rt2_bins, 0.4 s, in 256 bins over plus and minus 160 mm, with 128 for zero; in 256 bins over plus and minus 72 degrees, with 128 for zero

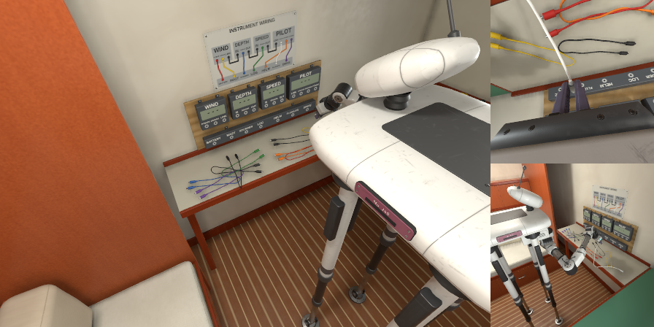R 686 -203 963, 58 0 -81, 0 100 0, 11. Base. Camera -188 524 1705, 69 -24 -68, -42 -90 -11

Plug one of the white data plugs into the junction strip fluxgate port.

0 176 140 78 128 135 128 255 128 128 128
